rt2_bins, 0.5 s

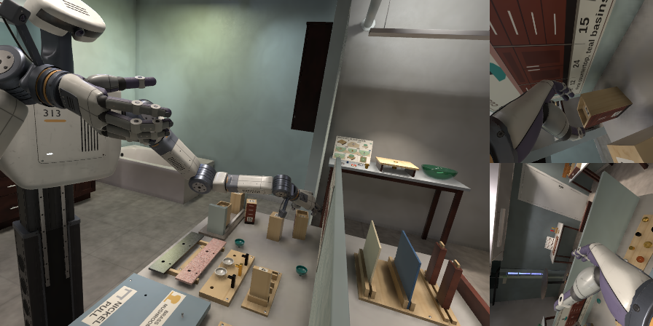R 499 -18 566, 44 89 12, 83 -35 -43, 96, tips 15 -12 123, 21 106 124, 4 106 125, -13 107 122, -28 104 102. L 498 751 136, -31 70 -64, -91 -41 0, 69, tips 15 -5 124, 24 -89 126, 6 -89 125, -10 -40 66, -22 -39 59. Base. Camera 878 -285 579, -55 80 -24, 80 59 11

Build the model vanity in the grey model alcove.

0 128 128 128 128 128 128 0 128 128 128 128 128 128 128 128 128 128 128 128 128 128 128 123 140 96 128 128 128 71 128 128 128 128 128 128 128 128 128 128 128 128 128 128 128 128 128 128
